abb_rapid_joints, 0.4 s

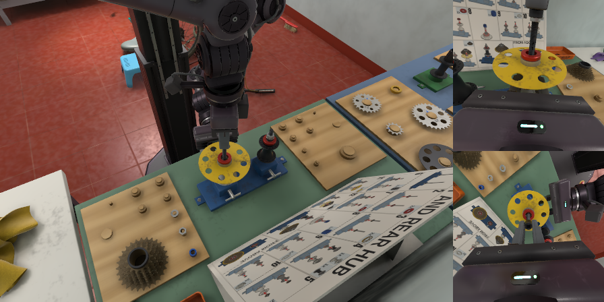R joints 90 19 -110 99 -70 -3 -73, 425 -41 213, 0 0 -100, -89 46 0, 14. L joints 5 13 -82 74 61 -6 29, 423 -39 99, 94 -25 -21, -26 -97 0, 24. Torso joints 899. Base. Camera 746 -216 653, -53 30 -80, 49 87 0
T_ROB_R: MoveAbsJ [90.5,18.6,-110.1,98.7,-70.0,-2.6,-73.2], vmax, fine, tool0;
T_ROB_R: g_MoveTo 14.3;
T_ROB_L: MoveAbsJ [5.3,12.9,-81.8,73.8,60.8,-5.6,28.8], vmax, fine, tool0;
T_ROB_L: g_MoveTo 23.6;
Set_torso [899.5];
Set_base [0.0,0.0,0.0];

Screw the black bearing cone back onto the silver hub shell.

T_ROB_R: MoveAbsJ [87.1,17.5,-112.2,95.5,-67.0,-4.9,-75.3], vmax, fine, tool0;
T_ROB_R: g_MoveTo 0.0;
T_ROB_L: MoveAbsJ [5.3,12.9,-81.8,73.7,60.7,-5.6,28.8], vmax, fine, tool0;
T_ROB_L: g_MoveTo 0.2;
Set_base [-0.2,0.2,0.0];
